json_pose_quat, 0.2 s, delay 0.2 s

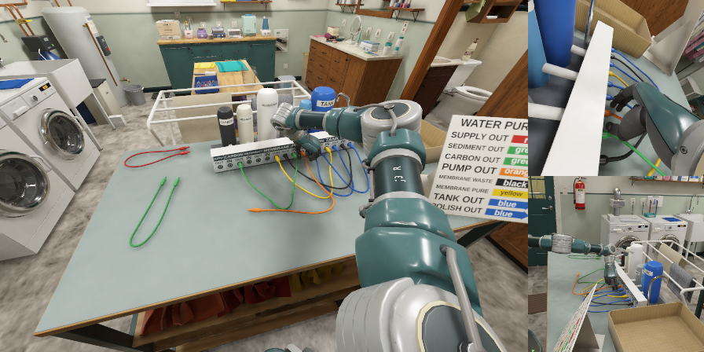R 530 -559 897, 13 -9 -99, -61 -80 -1, 29, tips 15 25 124, 24 69 126, 6 69 125, -10 41 62, -21 39 58. Base. Head -36 43. Camera 121 -54 1379, 59 -43 -68, -59 -81 0
{"arm": {"position": [0.530, -0.559, 0.897], "rotation": [0.022, 0.945, -0.319, 0.075], "gripper": 0.029, "thumb": [0.015, 0.025, 0.124], "index": [0.024, 0.069, 0.126], "middle": [0.006, 0.069, 0.125], "ring": [-0.010, 0.041, 0.062], "little": [-0.021, 0.039, 0.058]}, "base": [0.000, 0.000, 0.000], "head": [-0.627, 0.749]}

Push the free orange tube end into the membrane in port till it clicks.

{"arm": {"position": [0.488, -0.544, 0.932], "rotation": [0.000, 0.975, -0.217, 0.053], "gripper": 0.031, "thumb": [0.015, 0.023, 0.124], "index": [0.024, 0.070, 0.125], "middle": [0.006, 0.070, 0.125], "ring": [-0.010, 0.041, 0.066], "little": [-0.021, 0.039, 0.060]}, "head": [-0.626, 0.749]}
